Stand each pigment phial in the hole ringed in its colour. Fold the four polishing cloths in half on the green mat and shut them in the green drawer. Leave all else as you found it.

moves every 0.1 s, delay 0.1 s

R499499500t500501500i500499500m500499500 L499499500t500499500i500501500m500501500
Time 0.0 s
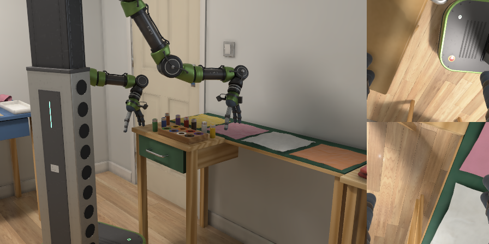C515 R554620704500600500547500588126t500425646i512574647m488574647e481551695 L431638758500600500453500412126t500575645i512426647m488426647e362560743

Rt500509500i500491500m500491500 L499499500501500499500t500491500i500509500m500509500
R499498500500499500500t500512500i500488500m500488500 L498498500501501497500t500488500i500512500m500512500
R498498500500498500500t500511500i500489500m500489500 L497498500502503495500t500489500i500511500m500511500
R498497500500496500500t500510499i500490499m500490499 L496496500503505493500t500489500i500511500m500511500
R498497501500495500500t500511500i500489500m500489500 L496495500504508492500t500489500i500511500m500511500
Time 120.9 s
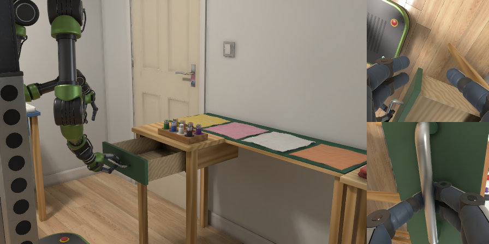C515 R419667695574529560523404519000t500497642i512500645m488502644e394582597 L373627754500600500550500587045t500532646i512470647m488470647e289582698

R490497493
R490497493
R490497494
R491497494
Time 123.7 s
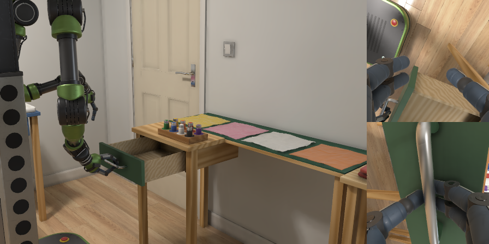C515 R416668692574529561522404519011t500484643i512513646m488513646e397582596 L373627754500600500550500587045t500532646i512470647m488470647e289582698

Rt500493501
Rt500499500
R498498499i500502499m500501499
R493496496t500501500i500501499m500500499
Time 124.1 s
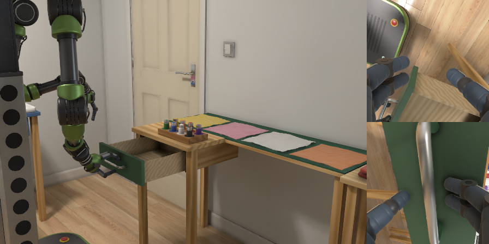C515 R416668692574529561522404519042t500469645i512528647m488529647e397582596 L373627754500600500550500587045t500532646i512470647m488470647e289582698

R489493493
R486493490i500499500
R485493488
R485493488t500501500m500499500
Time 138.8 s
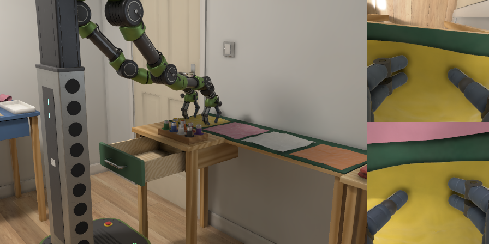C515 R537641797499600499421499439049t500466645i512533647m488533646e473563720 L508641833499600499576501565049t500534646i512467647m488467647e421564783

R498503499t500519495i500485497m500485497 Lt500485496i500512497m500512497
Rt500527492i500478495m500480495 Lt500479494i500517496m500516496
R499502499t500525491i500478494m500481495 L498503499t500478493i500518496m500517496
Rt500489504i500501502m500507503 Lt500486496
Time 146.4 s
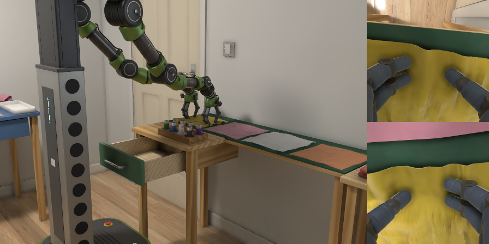C515 R537641798500600500421500439040t500471645i512528646m488528647e473563720 L508641833500600500576500565041t500530646i512472647m488472647e421564783

hold
Rt500503500i500497500m500497500 Lt500498500i500503500m500504500
Rt500504500i500495500m500495500 Lt500495500i500505500
Lm500505500
Rt500500501i500495500m500495500 Lt500495500i500505500m500505500
Rt500499500i500495500m500495500 Lt500499500i500505500m500505500
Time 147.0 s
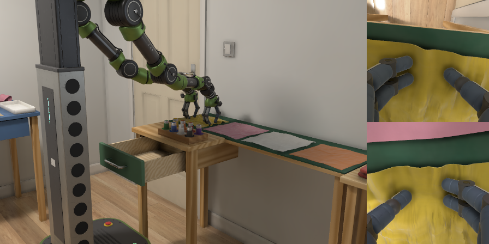C515 R537641798499600500421499439037t500471645i512525646m488526647e473563720 L509641834500600500576500565036t500528646i512474647m488476647e421564783

Ri500495500m500494500 Li500505500m500505500
R498502498i500495500m500494500 Li500506500m500505500
Ri500495500m500494500 Li500506500m500505500
R499503499i500495500m500494500 L498503499i500506500m500505500
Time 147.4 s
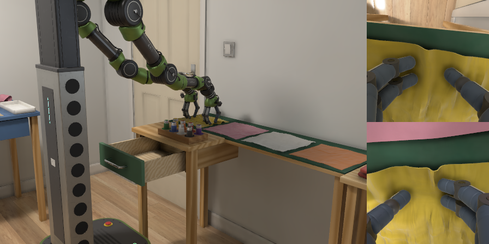C515 R537641798499600499421499439034t500470645i512520647m488523647e473563720 L508641833500600500576500565033t500529646i512477647m488481647e421564783

Ri500495500m500498499 Li500502499m500505500
Ri500495500 Lm500505500
R499502499i500495500 Lm500505500
R499502499i500497500 Lm500505500
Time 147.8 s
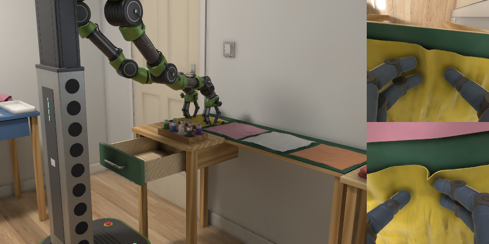C515 R537641798499600499421499439031t500470645i512516647m488521647e474563720 L508641833499600500576501565029t500528646i512478647m488487647e421564783

Rt500510498i500491497m500492498 Lm500505500
Rt500523492i500483492m500483494 Lm500505500
Rt500532486i500475488m500476490 Lm500506500
Rt500527488i500479490m500479491 Lm500502499
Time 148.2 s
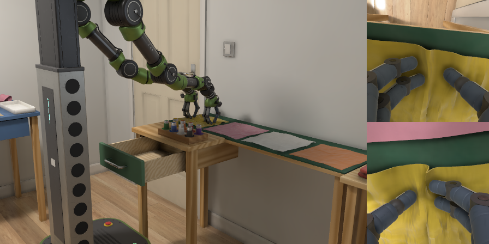C515 R537641797499600499421498439008t500483642i512506643m488511643e473563720 L508641833500600500576501565027t500528646i512479646m488490647e421564783

Rt500516493i500486494m500485494 Lt500488497i500508498m500510496
R499501499t500513495i500486495 L498502499t500476491i500517494m500518491
R499502499t500514494i500485494m500488496 Lt500467485i500524490m500523487
R499503499t500515493i500484493m500487495 L498501498t500474487i500520492m500519490
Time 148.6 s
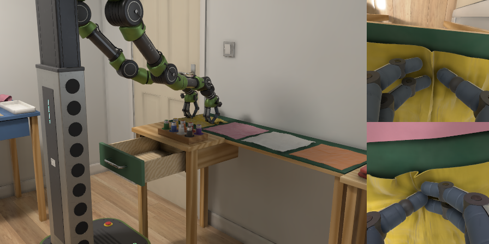C515 R537641798499600499421499439000t500491639i512501642m488503641e473563720 L508641833499600499576501565002t500514642i512489643m488501643e421564783

Rt500516492 L499500499t500482491i500513495m500517492
Ri500484492m500487494 Li500509497
R499503498t500517492 L500502500i500509497m500518491
Ri500484491m500487493 L500504500t500483492i500510496m500518490
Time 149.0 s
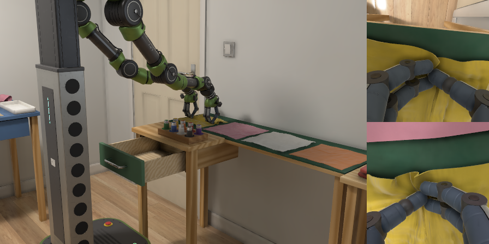C515 R537641798499600499420499439000t500491640i512500643m488502642e474563720 L508641833499600499576501565000t500509640i512497641m488502643e421564783

Rt500518491m500486493 Lm500518490
R499502499i500483491 Lt500482491i500510495m500519490
Lt500482491i500511495
R499503499 L499503500m500520489
Ri500483491m500486493
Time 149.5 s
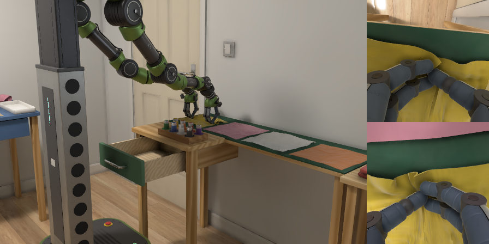C515 R537641798499600499421499439000t500491640i512499643m488502643e474563720 L508642833499600499576501565000t500509641i512498642m488502644e421563783

L499502500t500481490
hold
Rt500519490m500486492
Ri500483490 Li500512494
hold
Rm500485492
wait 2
R499502499 L499501500
R499500499 L499499500
R499496499 L499496500
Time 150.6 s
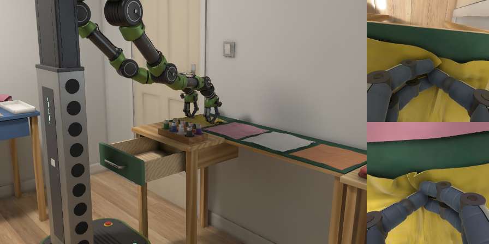C515 R537641798499600499421499439000t500491640i512499643m488501643e474563720 L508641833499600499576501565000t500509641i512498642m488502644e421563783

R500492499i500482490 L498491499m500521488
R500486499 L498486499t500480489
R501482500 L499481499
R501479500m500485492 L500478500
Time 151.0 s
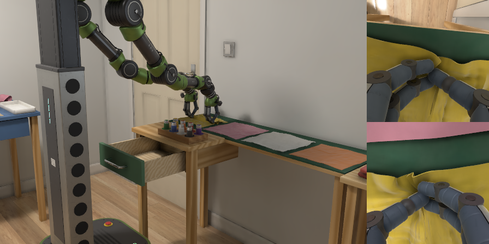C515 R537640798499600499421498439000t500493640i512496642m488501643e473564720 L508640833499600499576501565000t500509641i512498642m488502645e420565783

R501478500t500518490 L500477501500499500500
R502477501 L501477501
R503477502 L502477502
R504477502i500485491 L503477503
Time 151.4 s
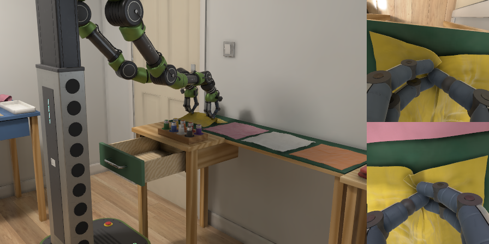C515 R538633798499600499421499439000t500493640i512496642m488501643e473564719 L509633834499600499576501565000t500509641i512498642m488503645e419565782

R504477502500499500500 L503477503
R504477503 L503477503
R504477503 L504477504
R505478504 L504477504
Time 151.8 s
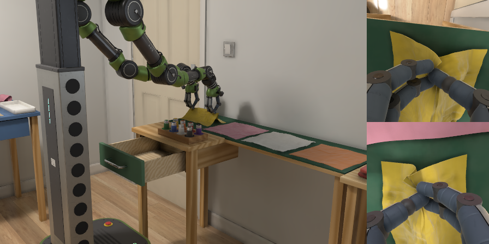C515 R539626799499600499421498439000t500493640i512496643m488501643e473563720 L510626835499600499576501565000t500509641i512498642m488503645e420564783

R506478504 L505477505
R506478505 L505478505501499500500
R506478504500500499500 L505478505
R505478504 L505478505
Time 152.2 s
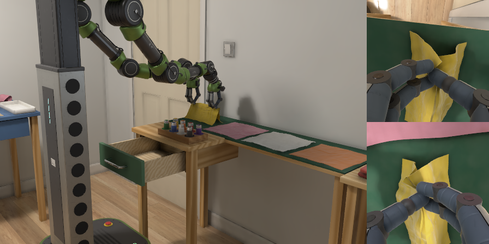C515 R541619801499600499421499439000t500493640i512496643m488501643e475561721 L512619836499600499576501565000t500509641i512498642m488503645e422562784

R506478504 L505478504
R505478504501500500500 L505479504
R505479504 L505479504500500499500
R505481503 L505481504
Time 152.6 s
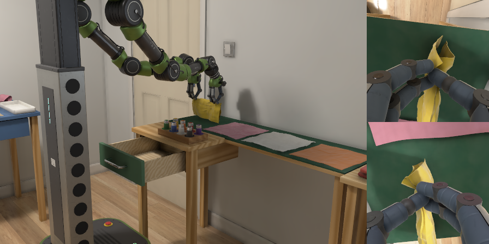C515 R543613802500600499421499439000t500493640i512496643m488501643e476559723 L513613838499600500575501566000t500509641i512498642m488503645e424560785

R504484503500499500500 L504484503
R503488502 L502488503
R501492501 L501492502
L500495501
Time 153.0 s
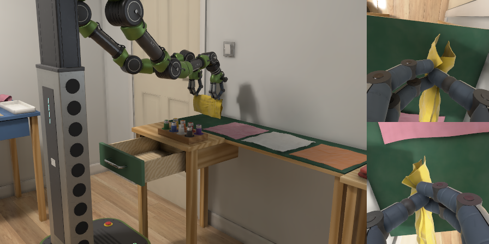C515 R544608804499600500422499438000t500493640i512496643m488501643e478557724 L515608839500600500575500566000t500509641i512498642m488503645e426558786

hold
hold
hold
hold
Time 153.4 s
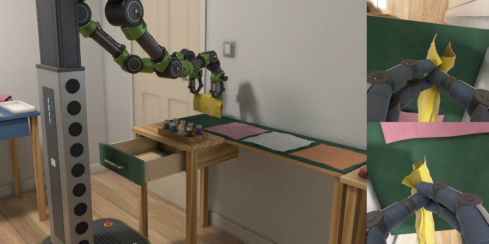C515 R545607804499600500422499438000t500493640i512496643m488501643e478557724 L516607839500600500575500566000t500509641i512498642m488503645e426558787

hold
hold
hold
hold
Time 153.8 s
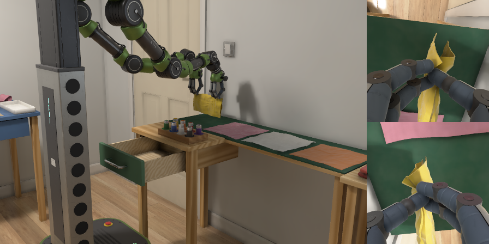C515 R545607804499600500422499438000t500493640i512496643m488501643e478557724 L516607839500600500575500566000t500509641i512498642m488503645e426558787

hold
R499500499 L498500499
R499501498 L498501499
R498503498 L498503498
R497505497 L497505497
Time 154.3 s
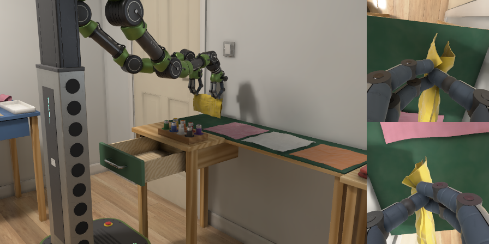C515 R545607804499600500422499438000t500493640i512496643m488501643e478557724 L515607839500600500575500566000t500509641i512498642m488503645e426558787

R496508497 L496508496
R495510496 L495510495
R494513495 L494512494
R492514494 L493514493
